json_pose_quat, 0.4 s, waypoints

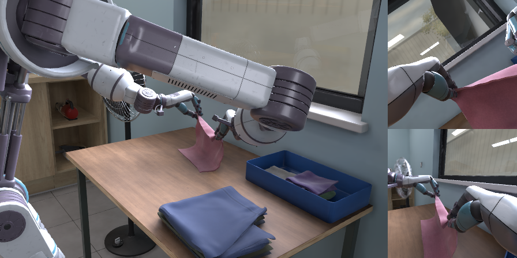R 693 61 151, 2 66 -75, 73 50 47, 0, tips 20 45 154, 31 62 155, 6 63 154. L 745 275 175, 71 -7 -70, -69 14 -71, 0, tips 21 -47 155, 30 -64 155, 5 -62 155. Base. Camera -205 -988 619, 56 77 -31, 81 -59 2
{"right": {"position": [0.693, 0.061, 0.151], "rotation": [0.133, -0.373, -0.857, -0.330], "gripper": 0.000, "thumb": [0.020, 0.045, 0.154], "index": [0.031, 0.062, 0.155], "middle": [0.006, 0.063, 0.154]}, "left": {"position": [0.745, 0.275, 0.175], "rotation": [0.270, -0.594, 0.707, -0.274], "gripper": 0.000, "thumb": [0.021, -0.047, 0.155], "index": [0.030, -0.064, 0.155], "middle": [0.005, -0.062, 0.155]}, "base": [0.000, 0.000, 0.000]}

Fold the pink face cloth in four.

{"right": {"position": [0.727, 0.054, 0.131], "rotation": [0.132, -0.373, -0.858, -0.328], "thumb": [0.023, 0.060, 0.149], "index": [0.029, 0.053, 0.151], "middle": [0.006, 0.060, 0.152]}, "left": {"position": [0.781, 0.268, 0.153], "rotation": [0.271, -0.594, 0.706, -0.273], "thumb": [0.023, -0.065, 0.149], "index": [0.029, -0.055, 0.152], "middle": [0.006, -0.057, 0.153]}}
